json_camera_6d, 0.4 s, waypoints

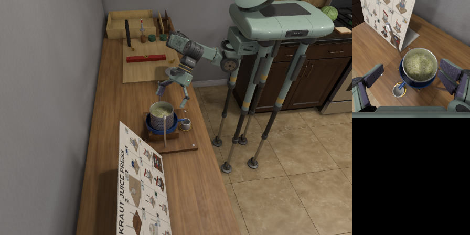R -30 -73 1052, -43 89 16, -78 -45 43, 120. Base. Camera 907, 1 -70 -71
{"arm": {"position": [-0.030, -0.073, 1.052], "rotation": [-0.460, -0.056, -0.886, -0.779, -0.454, 0.433], "gripper": 0.120}, "base": [0.000, 0.000, 0.000]}

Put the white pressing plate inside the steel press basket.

{"arm": {"position": [0.017, -0.134, 1.107], "rotation": [-0.553, -0.007, -0.833, -0.720, -0.499, 0.482], "gripper": 0.080}, "base": [0.000, 0.000, 0.000]}
